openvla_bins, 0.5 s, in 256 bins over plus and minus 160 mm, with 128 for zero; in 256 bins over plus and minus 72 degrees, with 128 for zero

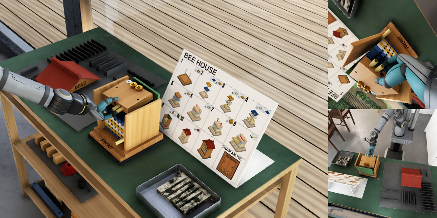R -156 -19 1603, 76 -45 48, 4 76 65, 18, tips 10 26 104, 21 56 106, 1 57 105. Base. Camera 1131, 1 -80 -60

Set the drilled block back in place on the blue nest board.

127 129 127 128 129 130 9 130 127 128 128 128 127 128 128 128 128 128 128
